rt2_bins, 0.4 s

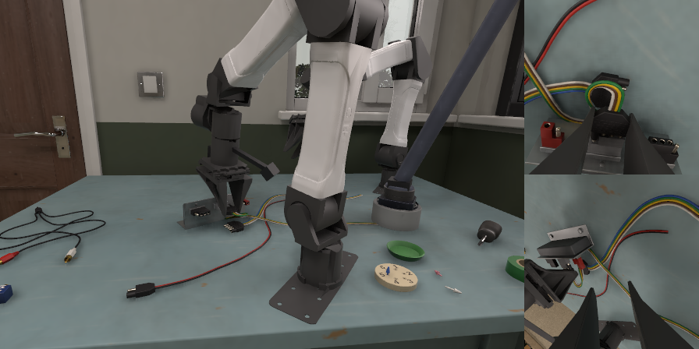R 267 17 137, 18 57 -80, -36 -72 -59, 31. L 280 246 44, 14 -5 -99, 34 94 0, 31. Camera -74 677 262, 53 -81 -25, -84 -55 2

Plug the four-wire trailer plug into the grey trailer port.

0 128 128 128 128 128 128 151 128 127 128 127 128 138 184
